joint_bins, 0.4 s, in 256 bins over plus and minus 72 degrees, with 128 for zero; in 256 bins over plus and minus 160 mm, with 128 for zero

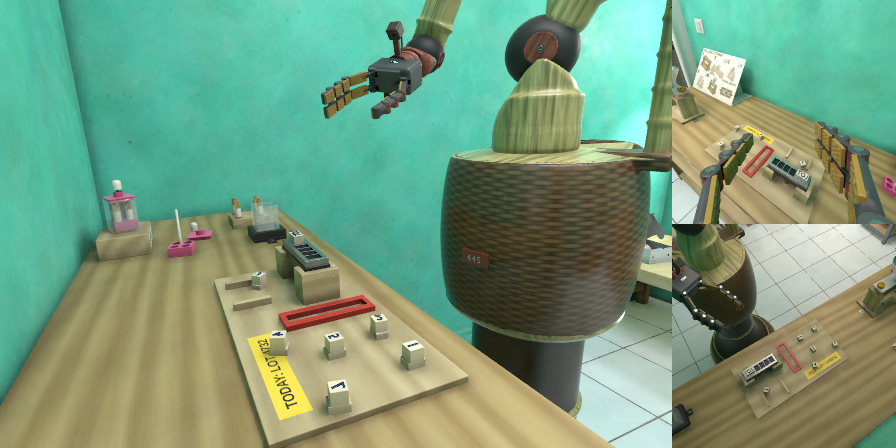R joints 61 -26 50 134 93 65 14, 386 -123 313, 89 27 -38, 35 -92 16, 90. Torso joints 268. Camera 811 464 295, -52 -81 -26, -83 55 -4

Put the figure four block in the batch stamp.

109 134 126 119 113 113 143 174 129
